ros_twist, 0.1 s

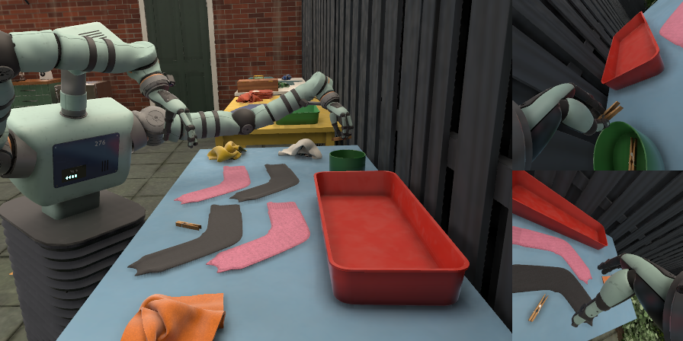R 481 65 233, 0 0 -100, 100 0 0, 81, tips 13 -10 103, 18 89 104, 3 90 105. L 563 656 142, 19 -6 -98, -93 29 -20, 8, tips 12 -28 104, 17 -47 105, 3 -49 105. Base. Camera 1222 -502 425, -64 71 -29, 75 66 -4

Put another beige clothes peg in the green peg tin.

right_twist: {linear: {x: 0.000, y: 0.000, z: 0.000}, angular: {x: 0.00, y: 0.00, z: 0.00}}
right_gripper: {position: 0.081}
right_thumb: {thumb_x: 0.000, thumb_y: 0.000, thumb_z: 0.000}
right_index: {index_x: 0.000, index_y: 0.000, index_z: 0.000}
right_middle: {middle_x: 0.000, middle_y: 0.000, middle_z: 0.000}
left_twist: {linear: {x: -0.005, y: 0.090, z: -0.052}, angular: {x: 0.05, y: -0.07, z: 0.59}}
left_gripper: {position: 0.000}
left_thumb: {thumb_x: 0.000, thumb_y: 0.000, thumb_z: 0.000}
left_index: {index_x: 0.000, index_y: 0.000, index_z: 0.000}
left_middle: {middle_x: 0.000, middle_y: 0.000, middle_z: 0.000}
cmd_vel: {linear: {x: 0.000, y: 0.000}, angular: {z: 0.00}}
